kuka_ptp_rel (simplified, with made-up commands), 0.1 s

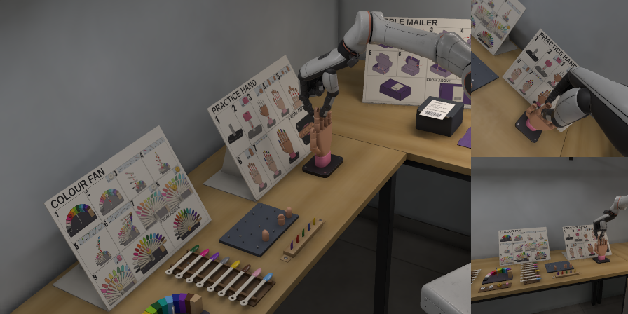R joints -2 17 78 9 66 -64, 706 130 207, 0 2 -100, 78 63 2, 3, tips 21 49 176, 23 82 178, 10 64 89, -14 61 79, -31 60 72. Torso joints 309. Base. Camera -857 1221 1200, 76 -40 -51, -49 -87 -6

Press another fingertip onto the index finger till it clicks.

PTP_REL {A1 0.06, A2 -0.01, A3 -0.36, A4 -0.22, A5 0.43, A6 0.00}
GRIP(0.0)
